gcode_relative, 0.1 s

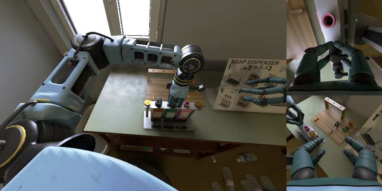R 541 -230 249, 30 70 -64, 91 -41 -2, 50, tips 19 -33 131, 19 33 131, -19 33 131, -19 -33 131. L 425 24 156, -1 0 -100, -97 -24 1, 0, tips 21 6 128, 19 -8 130, -19 -9 129, -19 14 131. Base. Camera 124 32 533, 57 28 -77, 44 -90 0

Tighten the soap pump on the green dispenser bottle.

T1 G91 G1 X0.0 Y0.0 Z0.0 A0.0 B0.0 C0.0 S50.8
T2 G91 G1 X0.0 Y0.0 Z0.0 A0.0 B0.0 C0.4 S0.0
T2 M100 (thumb) 0.0 10.1 2.0
T2 M100 (index) 0.0 -13.0 5.0
T2 M100 (middle) 0.0 -12.0 4.0
T2 M100 (ring) 0.0 13.0 5.0
